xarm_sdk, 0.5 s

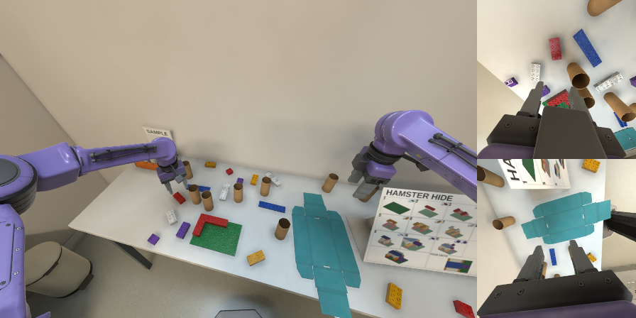R 442 -377 308, 0 0 -100, -97 26 0, 51. L 574 239 157, 0 -1 -100, 46 -89 0, 51. Base. Camera 133 -3 719, 74 -2 -68, -3 -100 0
right.set_servo_cartesian([442.3, -377.5, 307.6, -179.9, 0.1, -105.1])
right.set_gripper_position(465)
left.set_servo_cartesian([574.1, 238.8, 156.7, 179.8, 0.3, 27.3])
left.set_gripper_position(465)
base.move(0.0, 0.0, 0.0)

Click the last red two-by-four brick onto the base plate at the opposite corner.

right.set_servo_cartesian([442.4, -377.3, 307.2, -180.0, 0.0, -105.1])
left.set_servo_cartesian([621.0, 279.5, 77.4, 179.9, 0.0, 45.7])
